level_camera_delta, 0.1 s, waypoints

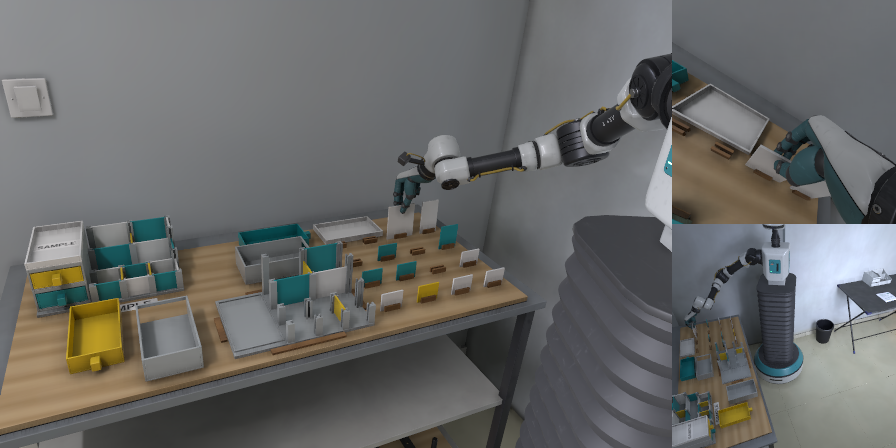R 205 585 1295, -13 99 -6, -39 0 92, 0, tips 15 38 124, 24 53 126, 6 54 125, -10 40 64, -21 39 58. Base. Camera 692, 2 44 90, 100 -3 0

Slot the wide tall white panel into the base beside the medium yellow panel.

R500490500t502514495i498492497m499496498r500500496l501501496 B500500500
